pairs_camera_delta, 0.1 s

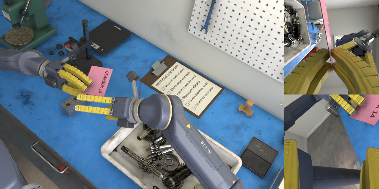R -144 39 908, -84 -2 55, 53 24 82, 110. L -176 -19 1028, 89 39 -24, 6 -62 -78, 0. Camera 1063, 7 -62 -78

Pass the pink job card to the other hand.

R: position x=-4 y=-9 z=+6 rotation rx=-1.8 ry=-8.5 rz=+7.8 grip=+1 | L: position x=+0 y=+0 z=+0
